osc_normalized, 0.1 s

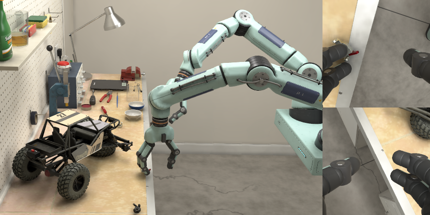R 731 -52 139, 43 45 -79, 86 -48 19, 45, tips 0 -35 177, 15 32 178, -15 33 178. L 769 199 30, 0 0 -100, -94 -35 0, 79, tips 0 51 177, 15 -51 177, -15 -49 178. Camera 875 1724 860, -7 -93 -36, -100 5 4

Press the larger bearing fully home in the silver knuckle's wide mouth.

[0.000, 0.000, 0.000, 0.000, 0.000, 0.000, 0.40, 0.000, 0.000, 0.000, 0.000, 0.000, 0.000, 0.000, 0.000, 0.000, 0.000, 0.000, 0.000, 0.000, 0.000, 0.000, -0.01, 0.000, 0.000, 0.000, 0.000, 0.000, 0.000, 0.000, 0.000, 0.000]
